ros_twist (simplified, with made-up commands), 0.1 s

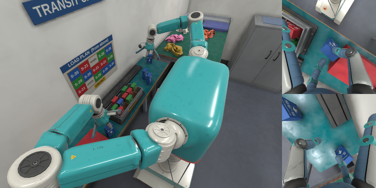R 439 -448 125, 14 5 -99, 25 -97 -1, 50, tips 0 -32 124, 94 0 111, 0 31 123, -96 0 108. L 346 216 105, -4 -17 -98, -97 26 -1, 25, tips 0 20 124, 96 0 109, 0 -19 123, -93 0 111. Base. Camera -2 472 744, 33 -60 -73, -88 -47 -2

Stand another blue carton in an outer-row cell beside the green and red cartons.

right_twist: {linear: {x: 0.045, y: -0.236, z: -0.006}, angular: {x: 0.02, y: -0.07, z: 0.14}}
right_gripper: {position: 0.050}
right_thumb: {thumb_x: 0.000, thumb_y: 0.000, thumb_z: 0.000}
right_index: {index_x: 0.000, index_y: 0.000, index_z: 0.000}
right_middle: {middle_x: 0.000, middle_y: 0.000, middle_z: 0.000}
right_ring: {ring_x: 0.000, ring_y: 0.000, ring_z: 0.000}
left_twist: {linear: {x: 0.000, y: 0.000, z: 0.000}, angular: {x: 0.00, y: 0.00, z: 0.00}}
left_gripper: {position: 0.026}
left_thumb: {thumb_x: 0.000, thumb_y: 0.000, thumb_z: 0.000}
left_index: {index_x: 0.000, index_y: 0.000, index_z: 0.000}
left_middle: {middle_x: 0.000, middle_y: 0.000, middle_z: 0.000}
left_ring: {ring_x: 0.000, ring_y: 0.000, ring_z: 0.000}
cmd_vel: {linear: {x: 0.000, y: 0.000}, angular: {z: 0.00}}
